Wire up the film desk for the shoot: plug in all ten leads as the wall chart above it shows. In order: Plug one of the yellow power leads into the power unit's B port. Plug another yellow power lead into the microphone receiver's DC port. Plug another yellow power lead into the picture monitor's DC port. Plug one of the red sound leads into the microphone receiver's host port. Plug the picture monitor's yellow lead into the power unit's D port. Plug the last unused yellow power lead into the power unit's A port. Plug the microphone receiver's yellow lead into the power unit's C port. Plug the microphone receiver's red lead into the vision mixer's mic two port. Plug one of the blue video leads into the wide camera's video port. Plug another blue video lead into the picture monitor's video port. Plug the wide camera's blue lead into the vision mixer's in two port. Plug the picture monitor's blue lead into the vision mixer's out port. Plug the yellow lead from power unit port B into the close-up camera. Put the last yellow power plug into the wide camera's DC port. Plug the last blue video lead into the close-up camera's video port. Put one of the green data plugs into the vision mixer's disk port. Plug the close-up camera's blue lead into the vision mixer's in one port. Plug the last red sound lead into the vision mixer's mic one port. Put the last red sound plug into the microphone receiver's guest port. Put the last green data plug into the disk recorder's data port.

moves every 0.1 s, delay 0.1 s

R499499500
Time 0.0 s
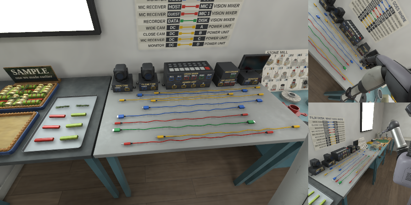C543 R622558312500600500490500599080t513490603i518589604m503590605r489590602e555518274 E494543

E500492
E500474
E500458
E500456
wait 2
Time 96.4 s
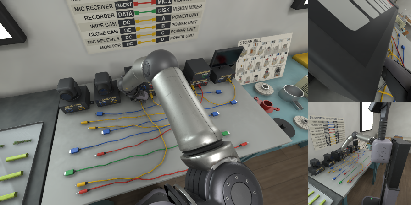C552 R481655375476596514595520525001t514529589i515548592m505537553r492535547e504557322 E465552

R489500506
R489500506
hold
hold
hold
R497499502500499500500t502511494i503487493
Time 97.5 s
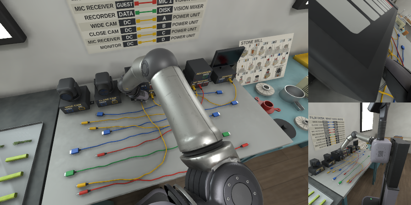C552 R482655374476596514595520524003t514528589i515551592m505537553r492535547e504555320 E465552

R484472474501482498500t500493501i499508499m500500505r500499504
R471477473502476497500t500497501i499504500m500499506r500498505
R460486475502471496500t501499501i500501500m500499506r500499505
R454492476502469496500m500500505r500500504
R450496476503468496500
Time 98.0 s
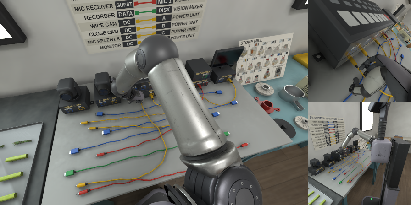C552 R474646365476596510586516548013t514521590i514558592m505536559r492533552e501544315 E465552

R447496476503468497500e474498482
R445496476503468497500r500500501e473499481
R443496476503468498500
R443497476504468498500
R444498475504468499500
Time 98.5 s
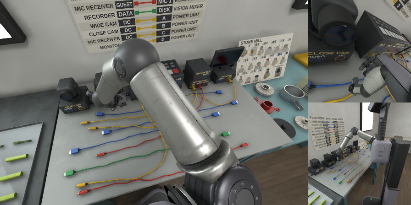C552 R452645355478597503556510583013t514521590i514558592m505537562r492534555e491543308 E465552

R446498476504468499500
R447498477504468500500
R449499478505468500500
R452501479505469500500
R460508482504472500500
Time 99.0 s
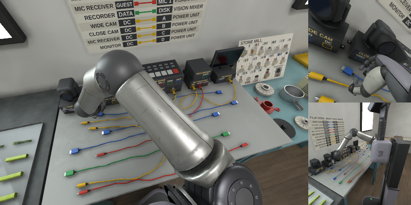C552 R429644346479598499512504599014t514521590i514558592m505537562r492534555e483546303 E465552

R468514485503477501500e492519502
R480512491502485501500e498515505
Re500509504
hold
hold
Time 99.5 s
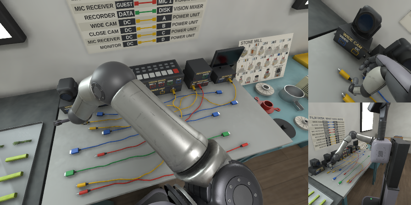C552 R417648341480598497482500598014t514521590i514558592m505537562r492534555e480552302 E465552

hold
R496506498500501500500
R493513498
R492520497499501500500e495522504
R493523498e499525508
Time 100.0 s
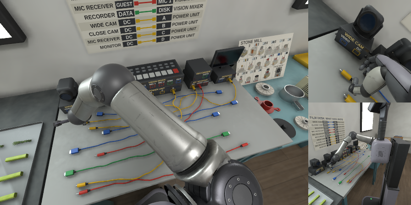C552 R416650340480598497482500598014t514521590i514558592m505537562r492534555e479554302 E465552

R496521498500501500500e499523507
R498517499
hold
R500504499
hold
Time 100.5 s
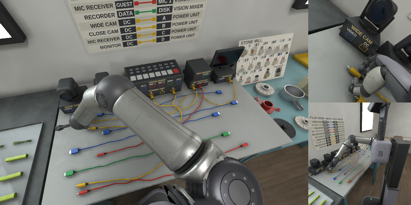C552 R414658340480598497483500599014t514521590i514558592m505537562r492534555e478562304 E465552

Rt500504500i500496500
Rt500505500i500495500
Ri501495500
Ri501495500
Ri501495500
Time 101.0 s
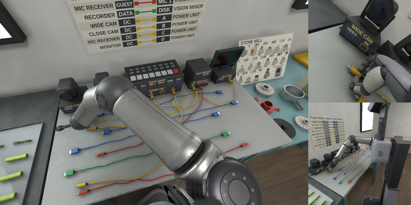C552 R414658340480598497483500599007t514525591i515554592m505537562r492534555e478562304 E465552

Rt500501500i500495500
Rt500502500i500495500
Rt500499500i500499500
Rt501508496i502492495m500500499r500500499
Rt502517490i504484488m500500497r500500497
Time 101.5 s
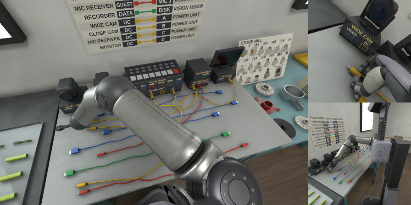C552 R414658340480598497483500599004t514526591i515548592m505537562r492534555e478562304 E465552

Rt504523485i505480483
Rt503522486m500500497
Rt503523486i505479484m500500497r500500498
Rr500500498
Ri505479483m500500497r500500498
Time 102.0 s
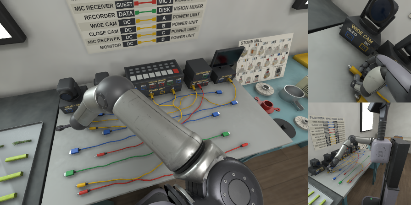C552 R414658340480598497483500599001t515528590i515547591m506537558r492534552e478562304 E465552

Rt503522485i505478482r500500498
hold
R504492499500502500500m500500498r500500498
R510479501499505500500
R525471504498512500500
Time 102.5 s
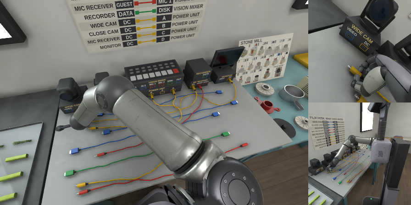C552 R415657340480598497485500599001t515529590i516547592m506537554r492534549e479560304 E465552

R543472507497520500500m500501498r500501499
R559479510496526500500
R568488512496529500500
R573494513496530500500
R574497513496529500500r500501499
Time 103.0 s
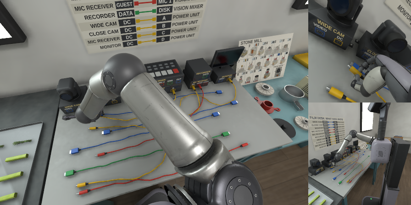C552 R434648344478598499515505599001t515529590i516547592m506538552r492535548e489547308 E465552

R575498513496529501500e529481511
R575499512496528501500
R574499512497527501500
R574500512497527501500
R573499512497527502500
